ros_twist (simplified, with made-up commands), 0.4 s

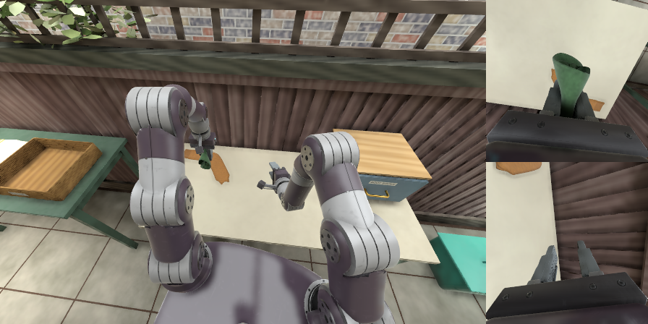R 510 19 1043, 83 38 -40, 36 16 92, 38. L 455 305 1101, 0 0 -100, -16 99 0, 22. Base. Camera 16 22 1669, 61 17 -77, 27 -96 0

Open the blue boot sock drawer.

right_twist: {linear: {x: 0.000, y: -0.001, z: 0.000}, angular: {x: 0.00, y: 0.00, z: 0.00}}
right_gripper: {position: 0.038}
left_twist: {linear: {x: 0.000, y: -0.001, z: 0.000}, angular: {x: 0.00, y: 0.00, z: 0.00}}
left_gripper: {position: 0.013}
cmd_vel: {linear: {x: -0.004, y: -0.042}, angular: {z: 0.000}}
